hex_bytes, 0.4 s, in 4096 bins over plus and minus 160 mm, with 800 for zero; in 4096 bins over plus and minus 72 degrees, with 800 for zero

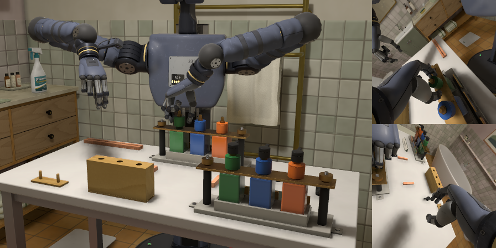R -258 235 1230, 0 100 0, 39 0 -92, 39, tips 15 20 124, 24 73 125, 6 74 126, -10 41 66, -22 39 60. L -16 289 1257, 1 100 1, 91 0 -41, 40, tips 15 -19 124, 24 -75 125, 7 -74 125, -10 -40 66, -22 -40 59. Base. Camera 1277, 0 24 97, 100 0 0

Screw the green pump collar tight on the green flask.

80080080080080080098180080080080080080080080080080080080080080080080D7FC8008027F949B940800800800800800800800800800800800800800800800800800800
